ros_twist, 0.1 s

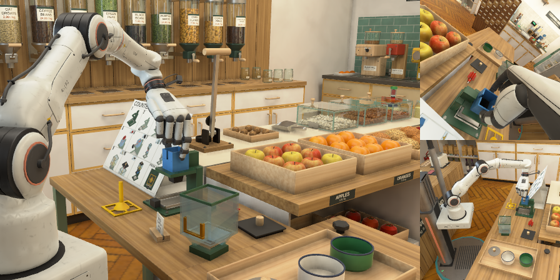R 680 142 174, 1 0 -100, -31 -95 -1, 34, tips 22 27 177, 21 102 178, 9 64 89, -14 61 79, -31 60 72. Base. Camera -333 -707 515, 79 57 -23, 58 -81 1

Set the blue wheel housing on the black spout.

twist: {linear: {x: 0.000, y: 0.000, z: 0.000}, angular: {x: 0.00, y: 0.00, z: 0.00}}
gripper: {position: 0.037}
thumb: {thumb_x: 0.001, thumb_y: -0.030, thumb_z: 0.001}
index: {index_x: 0.002, index_y: 0.028, index_z: 0.003}
middle: {middle_x: 0.000, middle_y: 0.000, middle_z: 0.000}
ring: {ring_x: 0.000, ring_y: 0.000, ring_z: 0.000}
little: {little_x: 0.000, little_y: 0.000, little_z: 0.000}
cmd_vel: {linear: {x: 0.000, y: 0.000}, angular: {z: 0.00}}
